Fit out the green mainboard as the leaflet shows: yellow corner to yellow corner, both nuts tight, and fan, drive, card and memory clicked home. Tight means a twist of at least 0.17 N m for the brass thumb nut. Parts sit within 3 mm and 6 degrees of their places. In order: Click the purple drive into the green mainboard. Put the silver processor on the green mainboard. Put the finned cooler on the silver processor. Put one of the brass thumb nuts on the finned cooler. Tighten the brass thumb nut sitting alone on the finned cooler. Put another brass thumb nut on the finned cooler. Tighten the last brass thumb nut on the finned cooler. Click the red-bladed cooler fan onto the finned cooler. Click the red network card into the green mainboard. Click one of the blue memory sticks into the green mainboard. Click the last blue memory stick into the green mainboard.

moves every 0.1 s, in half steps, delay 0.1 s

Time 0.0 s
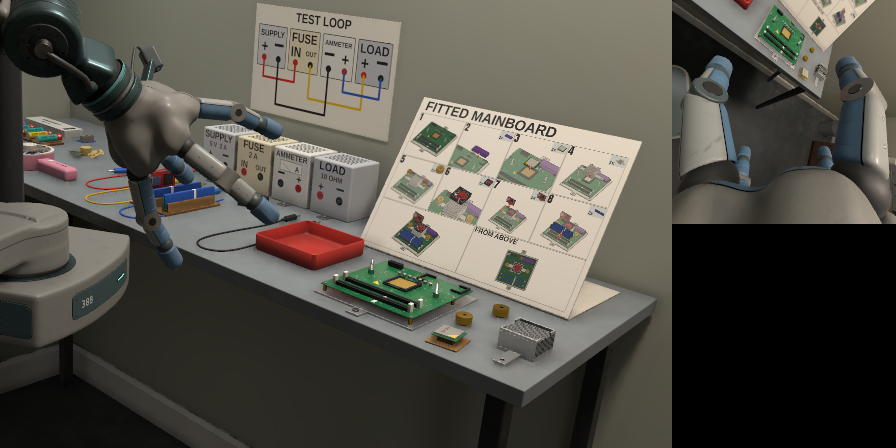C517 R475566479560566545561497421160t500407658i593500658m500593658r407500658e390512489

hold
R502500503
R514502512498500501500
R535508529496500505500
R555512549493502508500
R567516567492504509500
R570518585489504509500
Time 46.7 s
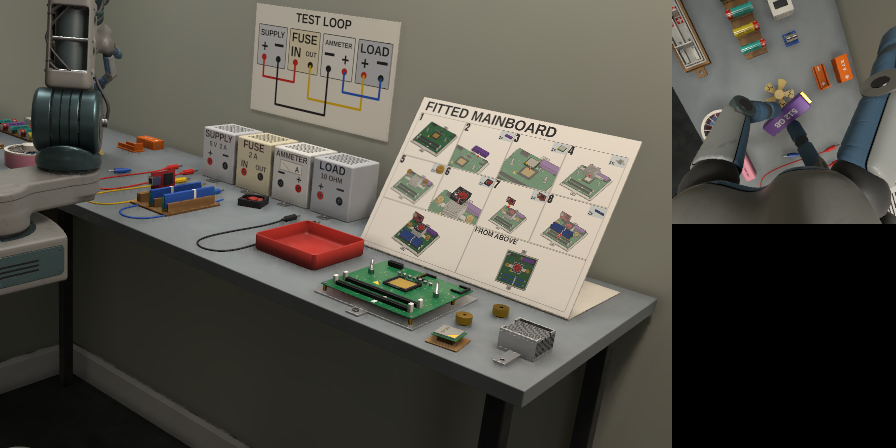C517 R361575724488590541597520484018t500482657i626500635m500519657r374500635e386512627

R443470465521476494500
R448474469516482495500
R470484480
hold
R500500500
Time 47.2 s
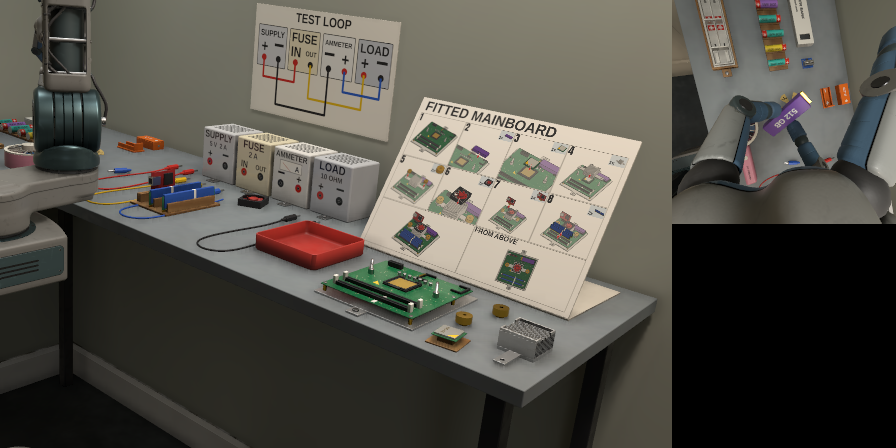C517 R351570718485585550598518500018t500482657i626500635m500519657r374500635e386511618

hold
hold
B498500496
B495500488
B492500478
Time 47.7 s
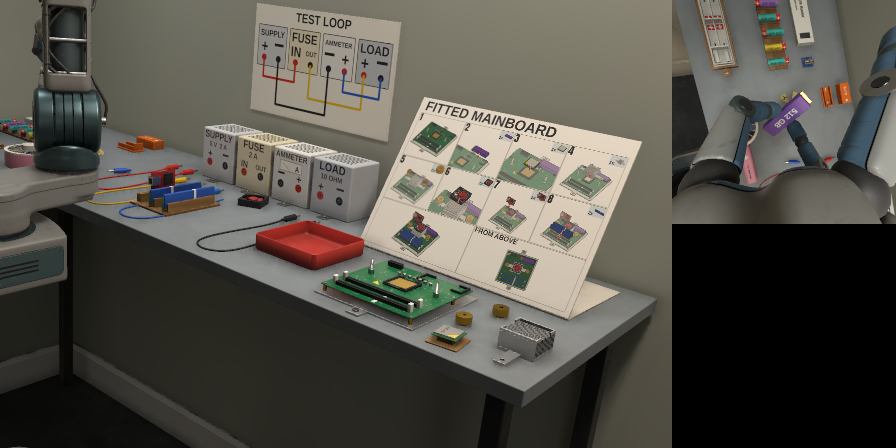C517 R352570717485585550598518498018t500482657i626500635m500519657r374500635e386511617

R502500499 B489500470
B486500463
B483501455
R502498499502500499500 B481501448
B478501442
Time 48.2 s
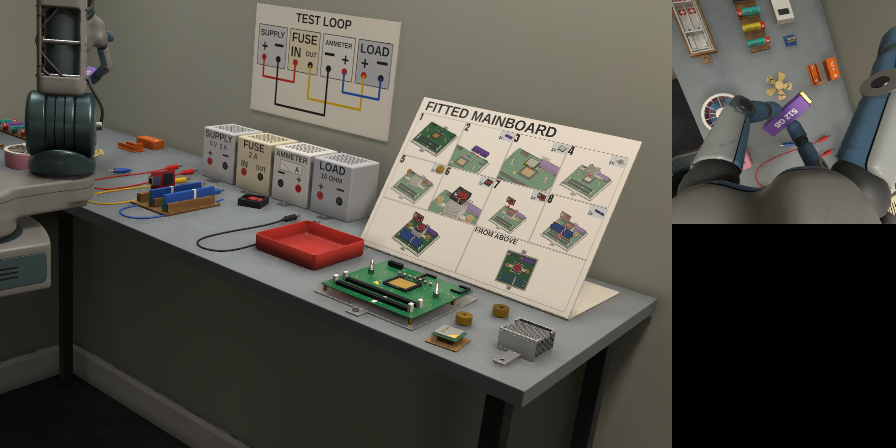C517 R370570710493585552597518483018t500482657i626500635m500519657r374500635e388511605

B476501438
R500500500 B474502432
B472502427
B471502424
R499498498 B470502422
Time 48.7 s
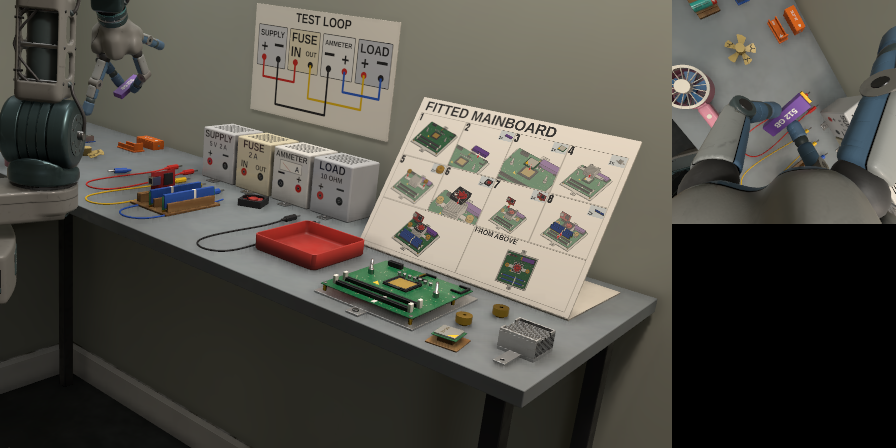C517 R398570691507585552589518458018t500482657i626500635m500519657r374500635e387511586

B469502420
B469503419
B469503419
B469503421
B470502424
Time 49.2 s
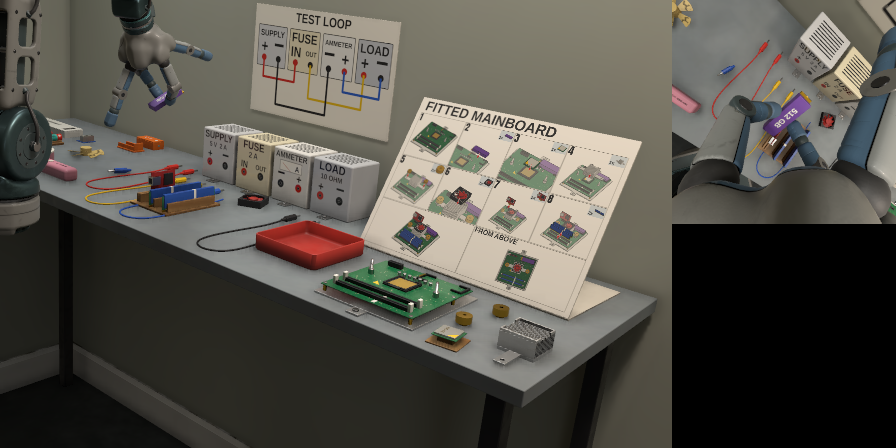C517 R422570661523585547572518433018t500482657i626500635m500519657r374500635e379511564

B472502426
B473502429
B474502433
B476502439
B479502445
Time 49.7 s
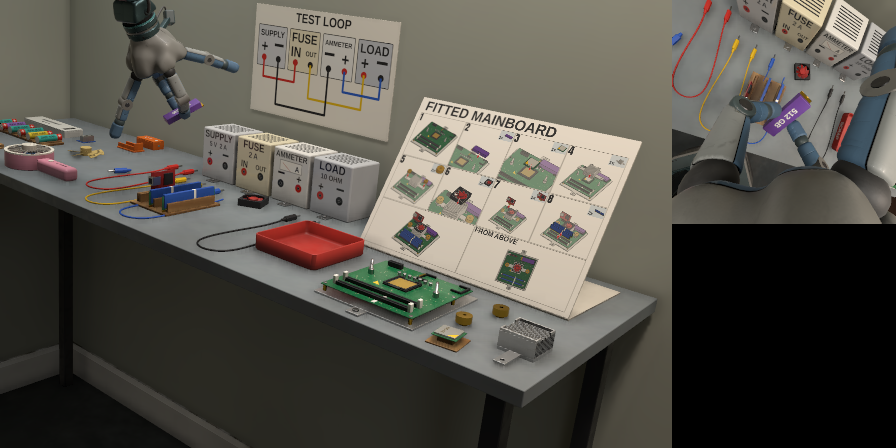C517 R434570630535585539552518416018t500482657i626500635m500519657r374500635e367511548

B482502452
R498500501 B484501459
B487501466
R500500503 B490501473
B494501481
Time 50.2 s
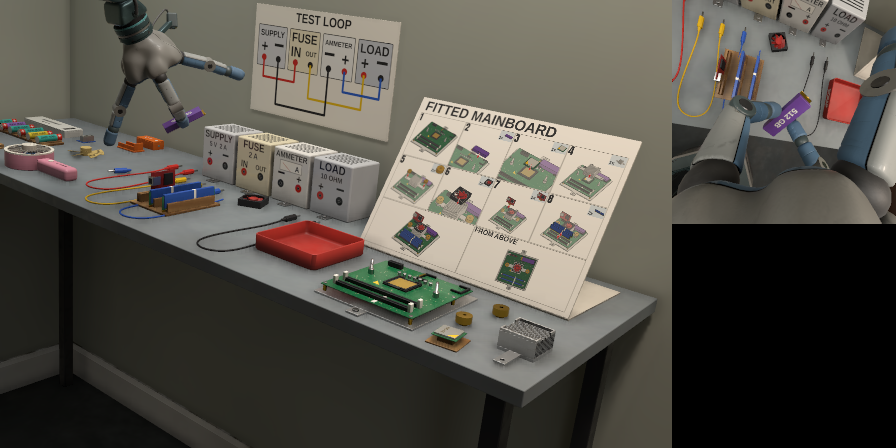C517 R437570613540585534539518410018t500482657i626500635m500519657r374500635e359511541

B497501490
R498500501 B501501496
R498500501 B509501498
B518501499
B528501496
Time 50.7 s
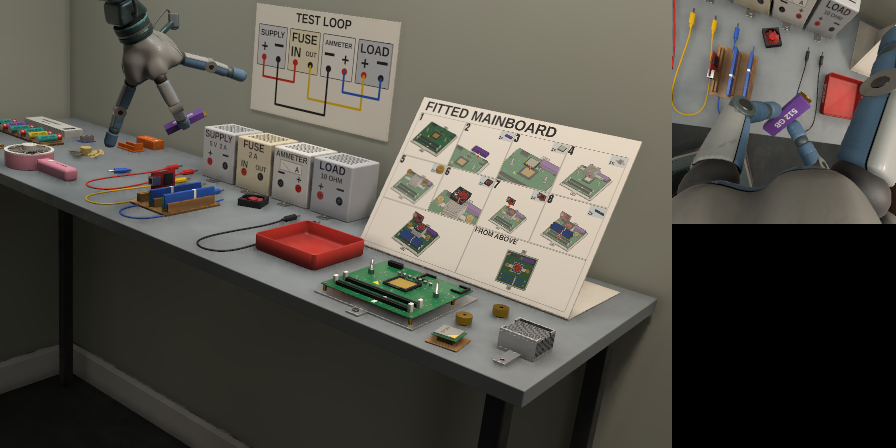C517 R442570611540585534538518409018t500482657i626500635m500519657r374500635e362511540

B536500493
B544500492
B551500494
B558500495
B562499495
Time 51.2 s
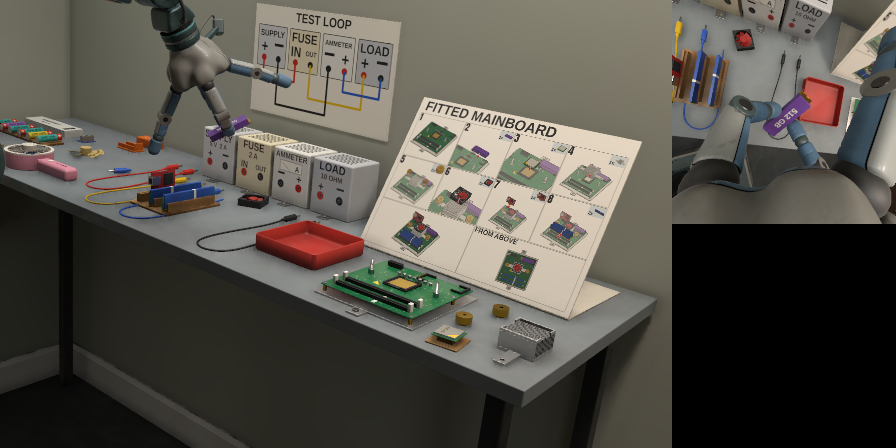C517 R465570604541585533538517409018t500482657i626500635m500519657r374500635e386511532

B565499495
B568499496
B569499497
B568499498
B565499499
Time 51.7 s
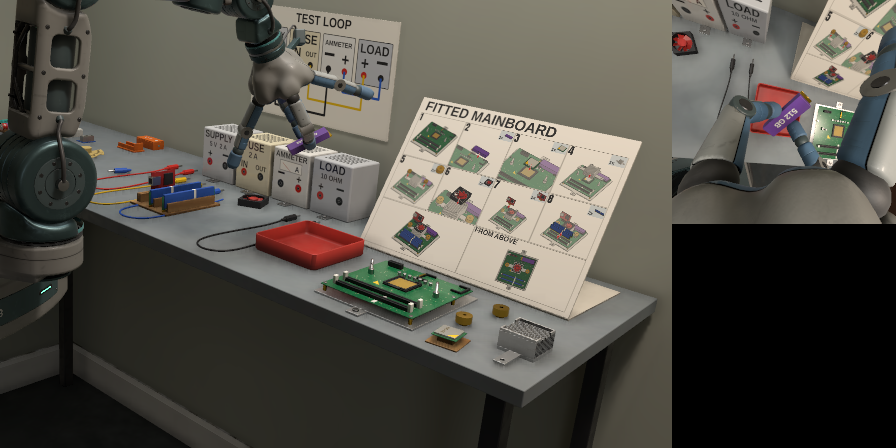C517 R501570592541585533537518409018t500482657i626500635m500519657r374500635e421511521

B562499499
B558499500
B552499501
B544499501
B537499502
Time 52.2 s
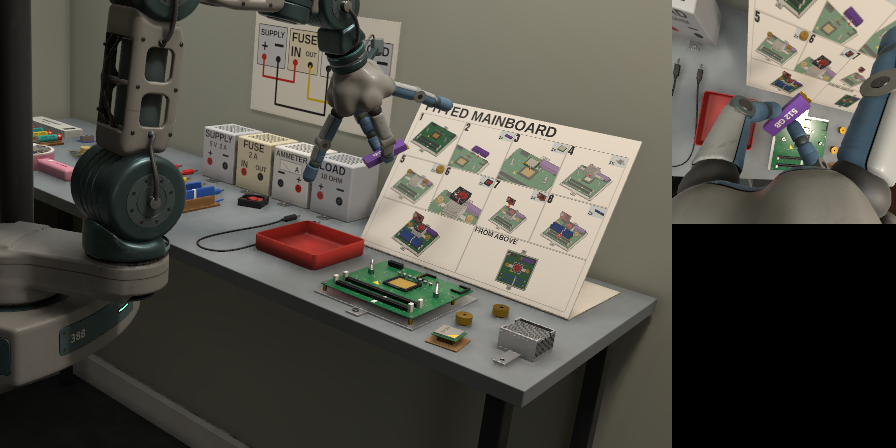C517 R530570583541585533537518409018t500482657i626500635m500519657r374500635e450511512

B529499502
B519499502
B509499502
B503499505
B501499512
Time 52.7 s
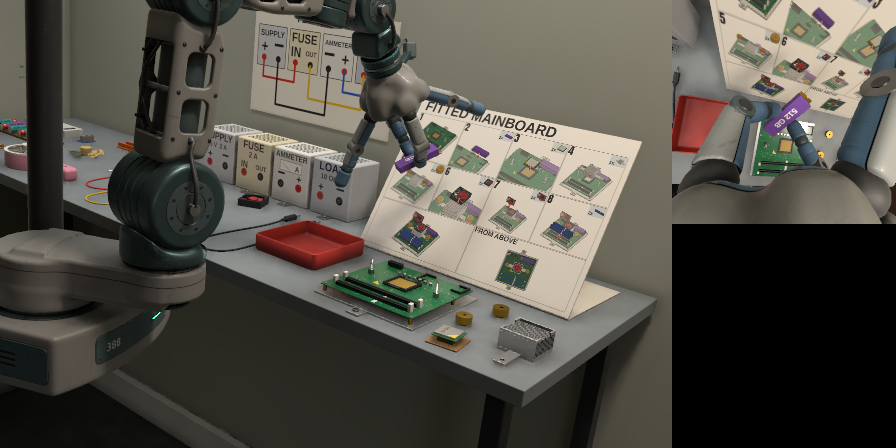C517 R538570581541585533537518409018t500482657i626500635m500519657r374500635e459511510

B503499523
R500500503 B505500534
B506500545
R500500503500498500500 B507500553
R498498501 B509500561
